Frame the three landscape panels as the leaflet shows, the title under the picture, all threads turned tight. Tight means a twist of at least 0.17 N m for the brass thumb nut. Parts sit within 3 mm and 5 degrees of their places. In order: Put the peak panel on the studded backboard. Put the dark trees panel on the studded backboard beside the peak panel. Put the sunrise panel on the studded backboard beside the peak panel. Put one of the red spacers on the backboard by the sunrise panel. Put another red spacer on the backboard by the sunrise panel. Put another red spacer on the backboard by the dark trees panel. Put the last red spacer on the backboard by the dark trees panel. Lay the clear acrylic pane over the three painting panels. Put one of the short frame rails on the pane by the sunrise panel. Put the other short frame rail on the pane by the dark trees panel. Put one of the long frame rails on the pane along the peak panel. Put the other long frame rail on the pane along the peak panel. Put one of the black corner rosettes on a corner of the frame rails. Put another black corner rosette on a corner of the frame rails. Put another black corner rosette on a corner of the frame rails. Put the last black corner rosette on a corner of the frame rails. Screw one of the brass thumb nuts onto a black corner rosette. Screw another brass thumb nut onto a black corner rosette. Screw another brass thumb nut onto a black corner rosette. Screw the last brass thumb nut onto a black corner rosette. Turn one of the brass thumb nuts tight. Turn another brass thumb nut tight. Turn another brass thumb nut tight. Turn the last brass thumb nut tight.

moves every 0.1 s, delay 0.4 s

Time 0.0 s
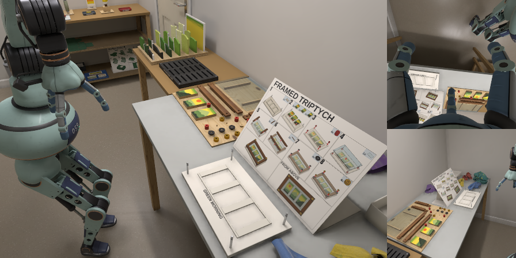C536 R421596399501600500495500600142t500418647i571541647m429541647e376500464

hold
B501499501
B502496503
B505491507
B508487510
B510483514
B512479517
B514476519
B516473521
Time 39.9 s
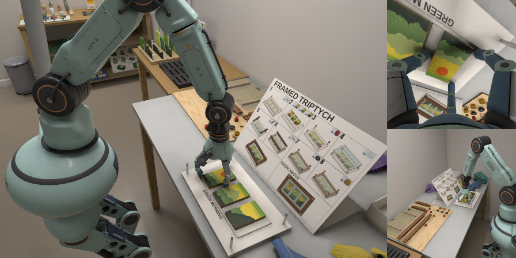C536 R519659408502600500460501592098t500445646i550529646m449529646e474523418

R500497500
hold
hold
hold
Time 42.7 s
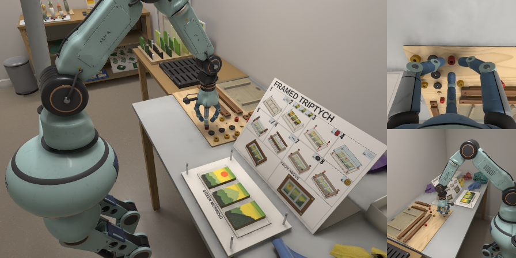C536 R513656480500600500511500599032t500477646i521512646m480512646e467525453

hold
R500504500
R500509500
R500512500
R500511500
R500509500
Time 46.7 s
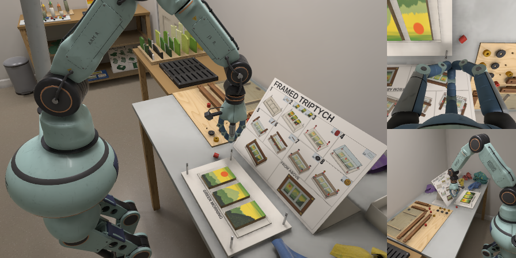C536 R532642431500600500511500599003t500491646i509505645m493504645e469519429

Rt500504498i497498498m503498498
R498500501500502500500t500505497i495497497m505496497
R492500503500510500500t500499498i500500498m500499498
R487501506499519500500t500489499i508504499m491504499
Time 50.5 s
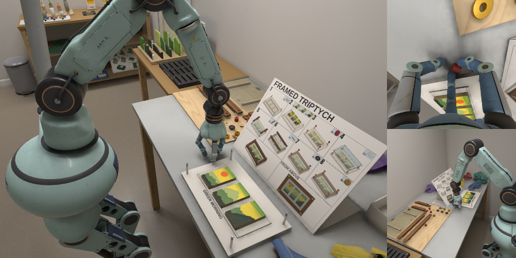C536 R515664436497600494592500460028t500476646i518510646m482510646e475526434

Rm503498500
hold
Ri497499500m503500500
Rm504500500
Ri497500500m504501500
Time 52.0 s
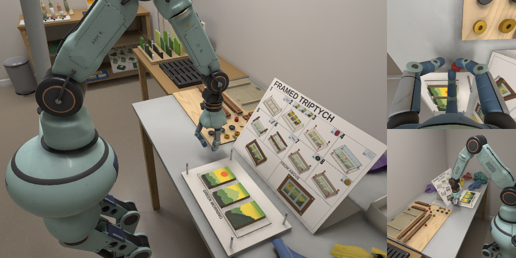C536 R516654441500600493600499491023t500476646i515509649m486509649e468519436

R502494533500458501500
R502495533500458501500
R502495533500457502500
R502496533500458502500
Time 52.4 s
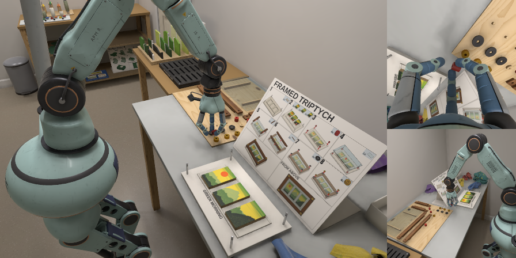C536 R516648454503600492585502553023t500476646i515509649m486509649e464517441

R502497533500458502500
R502498533500457502500
R502499532500458503500
R502499533501457503500
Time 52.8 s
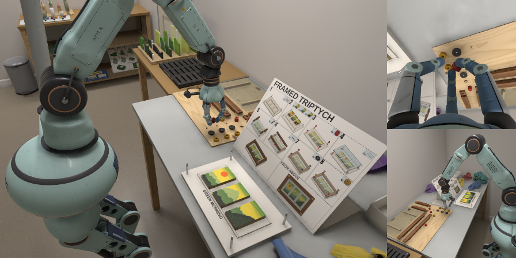C536 R517645469505600494536503593023t500476646i515509649m486509649e463518447

R502500533501457503500
R502501533501458502500
R502502532501460502500
R501503527500470502500
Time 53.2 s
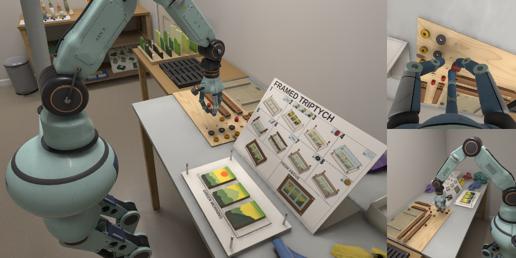C536 R518644483505600497473504596023t500476646i515509649m486509649e463521452

R501504518499482500500
R499505510497491494500
R498505505494498487500
R496505503492500483500
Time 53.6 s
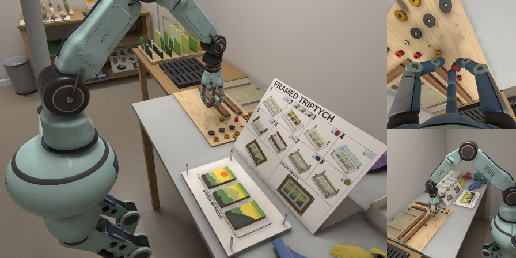C536 R519644498501600500420501560023t500476646i515509649m486509649e465526459

R496505502491500483500
R496506502491500483500
R496507502491500483500
R497506502492500483500
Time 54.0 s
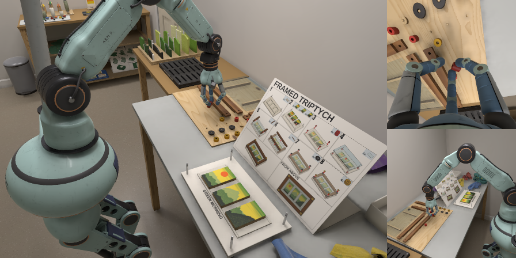C536 R519647503510599495412511546023t500476646i515509649m486509649e464528463

R497507502492500483500
R497507502491501483500
R497507502491501482500
R497507502491500483500
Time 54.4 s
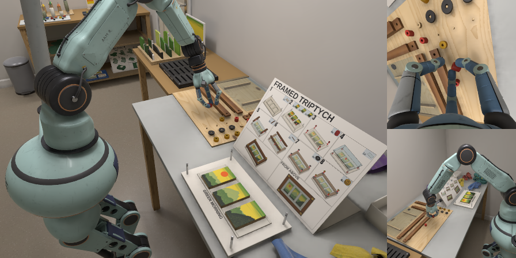C536 R518649504535592482418539542023t500476646i515509649m486509649e458528470

R497508501491500483500
R497508501491500482500
R497508502491500483500
R497509502492500484500
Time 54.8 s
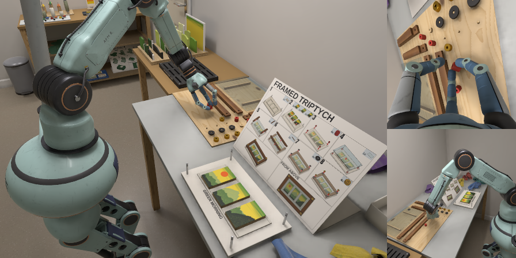C536 R517652504557577470432564536023t500476646i515509649m486509649e455534479

R497510501492500484500
R498512500495499490500
R500513500
R500509500
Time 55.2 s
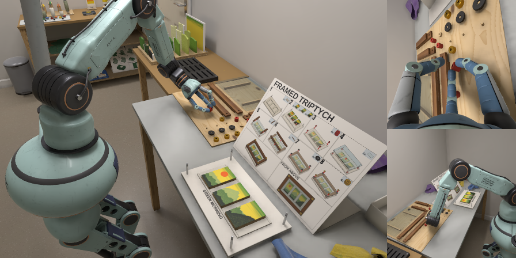C536 R516654505573556461451583526023t500476646i515509649m486509649e453545489

hold
R500501500
hold
hold
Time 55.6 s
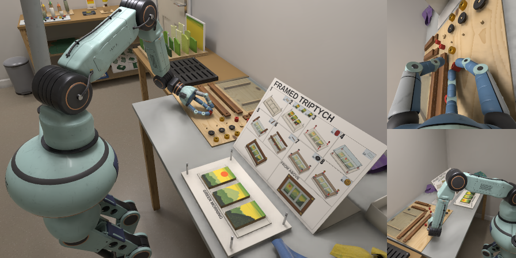C536 R516659505581541458464591519023t500476646i515509649m486509649e453556495

Ri503502500m497502500
hold
hold
Ri502502500m497502500
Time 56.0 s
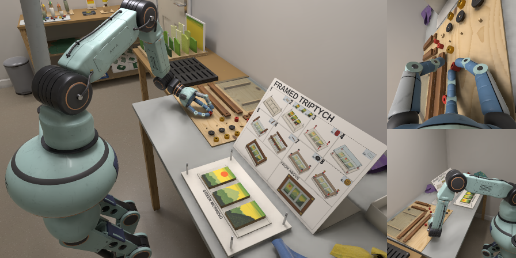C536 R516660505581541458464591519023t500476646i515508649m486509649e453556495

Ri503502500
Rm497501500
Ri503501499
Ri503501499m497501499
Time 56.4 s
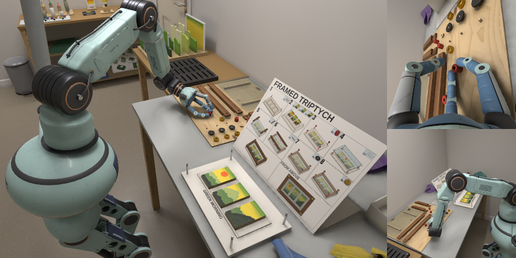C536 R516660505581541458464591519026t500476646i517510649m483510649e453556495

hold
Ri501501499m497501499
Ri500500499m499501499
Rm500500499
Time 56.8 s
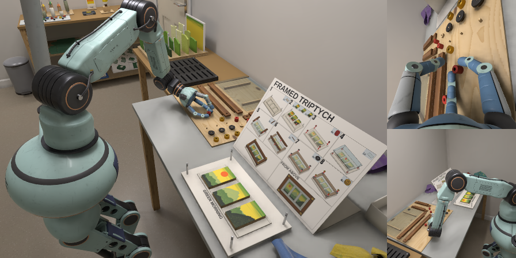C536 R516660505581541458464591519031t500476646i520512648m480512649e453556495

R500498500
R500487500
R500476500500500501500
R501475499503501507500
R502481498507501514500
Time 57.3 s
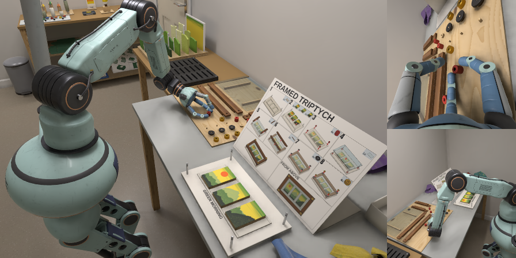C536 R516660505581541458464591519033t500476646i521512647m478513647e453556495

R504485498510500519500
R504487498511500523500
R504488497512500524500
R505489497513500524500
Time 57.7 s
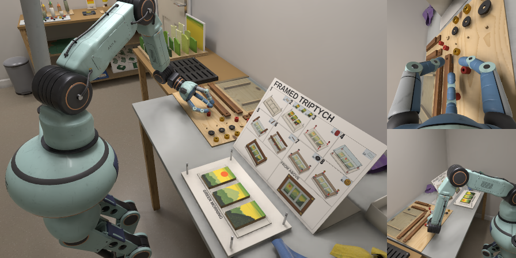C536 R516652505579546459460589521033t500476646i521512647m478512647e452548492

R505490498513501524500
R506491498513501525500
R506496497512500525500
R505501497512499524500
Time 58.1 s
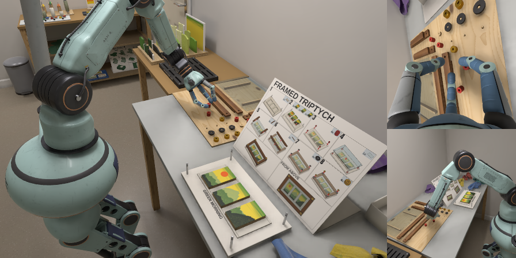C536 R517647504560574469434567534033t500476646i521512647m478512647e454532478

R505504498512500522500
R504504499511500520500
R502503500507500513500
R500501500503500506500
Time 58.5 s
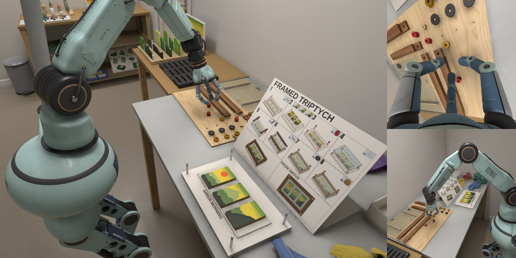C536 R518644503528595485416532544033t500476646i521512647m478512647e458525467

R499500500501499502500
hold
hold
R495505502i499500500m501500500
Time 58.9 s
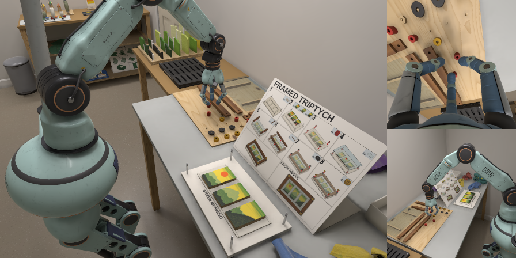C536 R520646503502600499412502547033t500476646i521512647m478512647e466528462

R491510504
R492517504
R495521502
R497519501
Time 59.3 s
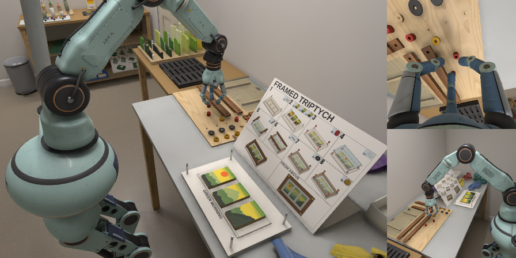C536 R519645503500600500411500546033t500476646i521512647m478512647e466529462

R499513501
R500507500
R500503500
hold
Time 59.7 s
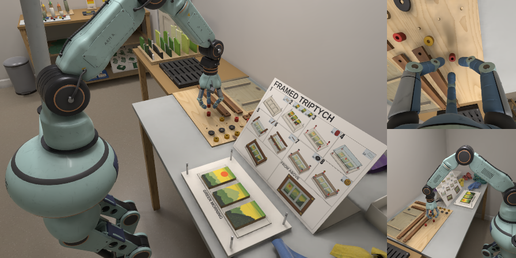C536 R516652505500600500411500546032t500476646i521512647m479512647e467531464

hold
hold
R500504500
R500509500
